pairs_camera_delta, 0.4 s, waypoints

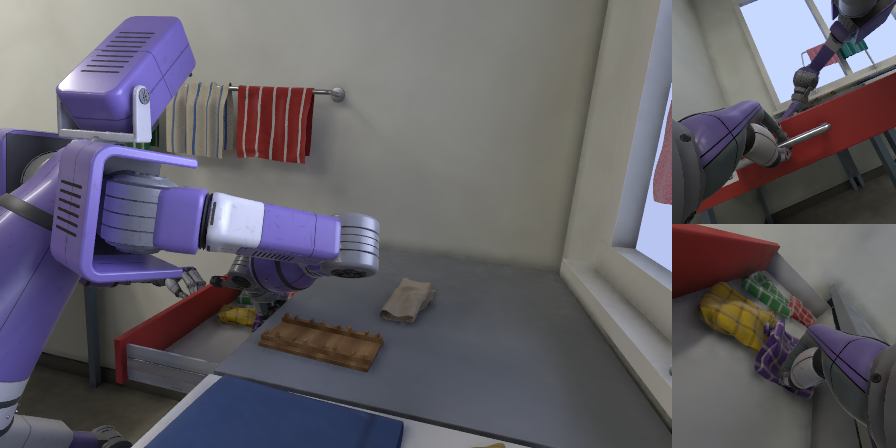R -159 255 1047, 5 97 23, 27 -24 93, 0, tips 10 44 124, 17 50 125, 7 45 63, -10 43 56. L -373 203 1134, 60 74 -31, -66 67 33, 0, tips 15 -45 123, 22 -55 125, 4 -51 123, -12 -48 120. Base. Camera 1157, 6 -98 -21

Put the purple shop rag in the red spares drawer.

R: position x=-5 y=+5 z=-16 rotation rx=-1.3 ry=-0.2 rz=+0.3 thumb thumb_x=+8 thumb_y=+28 thumb_z=-14 index index_x=+5 index_y=-28 index_z=-16 middle middle_x=+0 middle_y=+0 middle_z=+0 ring ring_x=+0 ring_y=+0 ring_z=+0 | L: position x=-1 y=-2 z=+0 rotation rx=+0.1 ry=+0.1 rz=+0.0 thumb thumb_x=+2 thumb_y=-16 thumb_z=-8 index index_x=-1 index_y=+8 index_z=-3 middle middle_x=+1 middle_y=+2 middle_z=+0 ring ring_x=+0 ring_y=+0 ring_z=+0 | base forward=+0 left=+0 turn_left=+0.0
